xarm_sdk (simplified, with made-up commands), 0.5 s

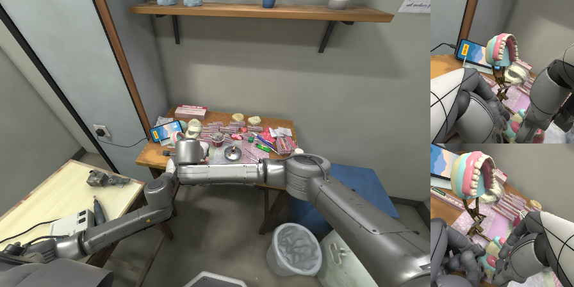R 577 177 43, 5 0 -100, 100 -7 5, 0, tips 18 42 123, 19 59 124, 7 48 69, -11 46 61. L 575 213 31, 64 -57 -52, -68 -73 -4, 0, tips 22 -48 87, 18 -54 135, 7 -47 81, -10 -44 71. Camera 134 18 627, 69 13 -71, 19 -98 0
right.set_servo_cartesian([576.7, 177.1, 42.7, 177.3, -0.5, 86.1])
right.set_gripper_position(0)
right.move_thumb(18.1, 41.6, 122.5)
right.move_index(19.3, 59.5, 123.8)
right.move_middle(7.2, 48.2, 68.8)
right.move_ring(-10.6, 45.6, 61.2)
left.set_servo_cartesian([574.9, 213.0, 30.6, -175.4, -58.7, -46.8])
left.set_gripper_position(0)
left.move_thumb(22.5, -47.5, 86.6)
left.move_index(18.2, -54.0, 135.1)
left.move_middle(6.7, -47.3, 80.5)
left.move_ring(-10.5, -43.5, 71.2)

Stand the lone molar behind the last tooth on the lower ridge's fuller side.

right.set_servo_cartesian([576.3, 177.3, 40.0, 177.4, -0.5, 86.1])
right.move_thumb(18.1, 47.4, 120.3)
right.move_index(20.2, 54.4, 121.6)
right.move_middle(7.1, 47.4, 69.3)
right.move_ring(-10.6, 45.7, 61.2)
left.set_servo_cartesian([575.1, 212.9, 29.9, -175.3, -58.7, -46.9])
left.move_thumb(22.6, -47.6, 86.6)
left.move_index(16.2, -61.0, 136.1)
left.move_middle(7.1, -47.3, 80.2)
left.move_ring(-10.3, -42.8, 71.6)
